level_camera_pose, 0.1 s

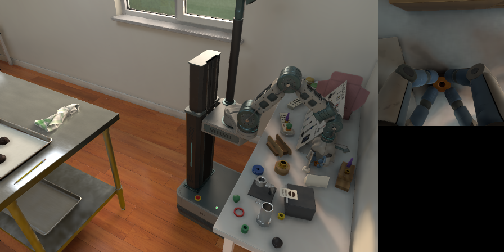R 664 998 1009, 1 100 5, -98 1 -20, 23, tips 0 -20 157, 22 0 157, 0 22 157, -21 0 157. Base. Camera 1017, 0 61 80, 100 0 0
R666750502501600505402501480023t500500500i500500500m500500500r500500500 B500500500

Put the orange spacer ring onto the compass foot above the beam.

R666750502501600505402502480024t500499500i501500500m500502500r499500500
